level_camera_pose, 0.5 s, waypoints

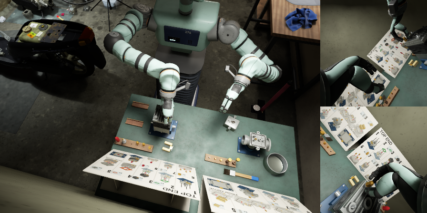R 28 764 342, 0 100 0, -13 0 -99, 21, tips 13 22 104, 20 56 105, 5 56 105. L 264 727 373, -23 90 -37, 46 43 78, 37, tips 12 -14 105, 17 -64 105, 4 -64 106. Base. Camera 969, -1 89 46, 100 1 0
R507691335500600500487500401021t500500500i500500500m500500500 L566682343477590463546543578037t500500500i500500500m500500500 B500500500

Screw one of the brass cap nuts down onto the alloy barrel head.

R507691335500600500582500442011t500506500i500493500m501494500 L566682343478590463546543578038m500501500 B500499500
